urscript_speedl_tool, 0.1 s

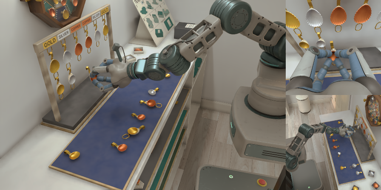R -189 489 836, -87 34 36, 49 71 51, 18, tips 0 -19 155, 19 0 155, 0 18 154, -19 0 155. Base. Camera 631, -1 57 82, 100 2 0

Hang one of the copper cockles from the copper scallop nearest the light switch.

speedl(in_tool([0.057, 0.015, 0.082, 0.61, 0.41, 0.20]), a=5)
rq_move(251)
set_thumb([0.000, 0.000, 0.000])
set_index([0.000, 0.000, 0.000])
set_middle([0.000, 0.000, 0.000])
set_ring([0.000, 0.000, 0.000])
set_base([0.000, 0.000, 0.00])
